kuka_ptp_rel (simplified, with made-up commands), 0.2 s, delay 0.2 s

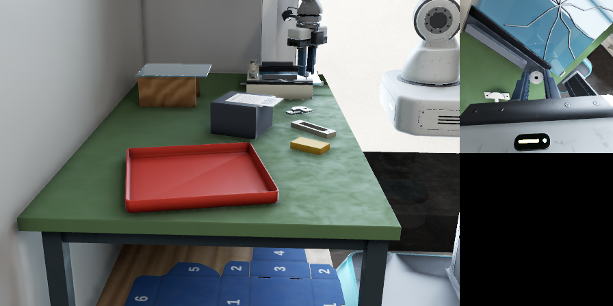R joints 10 13 140 -1 27 -145, 380 -55 78, -1 0 -100, -69 -72 1, 23. Torso joints 484. Base. Camera 428 1509 402, 10 -93 -34, -99 -11 0

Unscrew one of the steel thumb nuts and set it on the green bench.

PTP_REL {A1 -0.19, A2 0.07, A3 0.06, A4 -0.42, A5 -0.16, A6 0.32}
GRIP(17.5)
